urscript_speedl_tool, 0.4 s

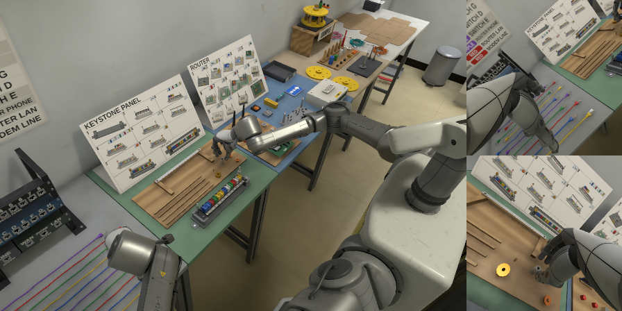R -3 934 935, 0 100 0, -77 0 63, 24, tips 15 31 134, 26 71 136, 6 70 136, -11 44 71. L -235 803 407, 1 100 0, 62 0 -78, 104, tips 9 10 133, 25 -112 135, 6 -113 135, -11 -113 131. Base. Camera 995, 3 71 71, 100 -5 0

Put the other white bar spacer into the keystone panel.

speedl(in_tool([0.001, 0.001, 0.055, 0.00, 0.00, 0.00]), a=5) # right
rq_move(233) # right
set_thumb([0.003, 0.018, 0.000]) # right
set_index([0.000, -0.025, 0.000]) # right
set_middle([0.000, -0.017, 0.000]) # right
set_ring([0.000, 0.000, 0.000]) # right
speedl(in_tool([0.000, 0.000, 0.000, 0.00, 0.00, 0.00]), a=5) # left
rq_move(0) # left
set_thumb([0.000, 0.000, 0.000]) # left
set_index([0.000, 0.000, 0.000]) # left
set_middle([0.000, 0.000, 0.000]) # left
set_ring([0.000, 0.000, 0.000]) # left
set_base([0.000, 0.000, 0.000])
